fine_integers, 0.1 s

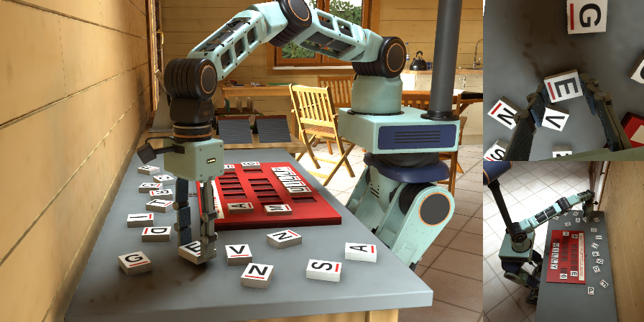R 535 450 31, 0 0 -100, 59 -81 0, 53. Base. Camera 550 1231 359, -12 -97 -23, -99 12 0
53539,45013,3073,29877,9691,-20,5271,0,0,0

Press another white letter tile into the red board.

53176,43711,5319,29723,10146,-29,4391,-3,14,0
